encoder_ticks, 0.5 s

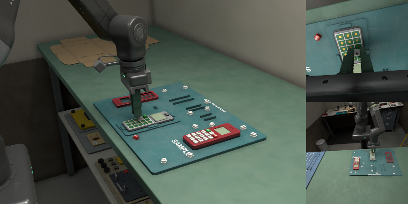R joints -32 43 99 0 38 -147, 469 176 47, 0 0 -100, 2 100 0, 12. Torso joints 455. Base. Camera 197 -777 507, 29 87 -40, 94 -35 -6
1688,2536,3173,2048,2483,374,12,455,0,0,2048

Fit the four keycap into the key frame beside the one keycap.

1679,2533,3183,2047,2476,313,9,455,0,0,2048
